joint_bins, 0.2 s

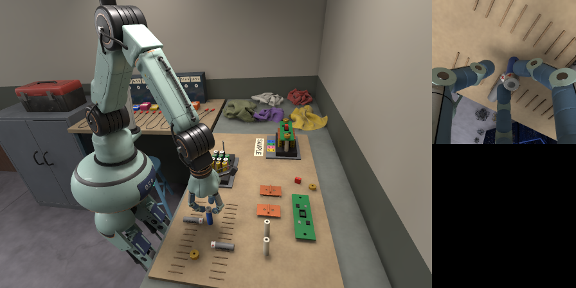R joints 30 27 110 16 42 49, 391 -197 925, 1 14 -99, -2 -99 -14, 26, tips 0 -21 146, 18 10 146, -18 10 146. Torso joints 288. Base. Camera 570 -714 1455, -22 84 -50, 97 20 -9

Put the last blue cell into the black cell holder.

118 122 136 100 112 160 31 128 132 128 125 126 128 131 126 128 128 128 128 128
